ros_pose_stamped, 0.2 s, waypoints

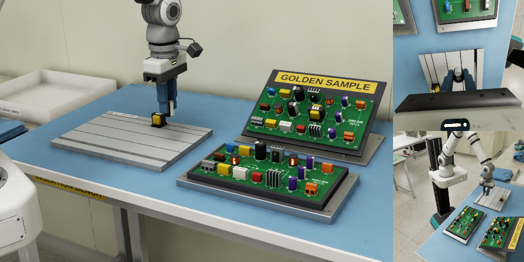R 551 97 126, -1 1 -100, -92 -40 0, 24. Base. Camera -53 -915 553, 51 77 -39, 82 -57 -5
pose: {position: {x: 0.5509, y: 0.0966, z: 0.1255}, orientation: {x: -0.837, y: 0.547, z: 0.004, w: 0.001}}
gripper: {position: 0.0235}
base: {forward: 0.0000, left: 0.0000, turn_left: 0.000}

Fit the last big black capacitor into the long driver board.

pose: {position: {x: 0.5648, y: 0.0441, z: 0.1283}, orientation: {x: -0.837, y: 0.547, z: 0.002, w: -0.001}}
gripper: {position: 0.0000}
base: {forward: -0.0003, left: 0.0000, turn_left: 0.000}
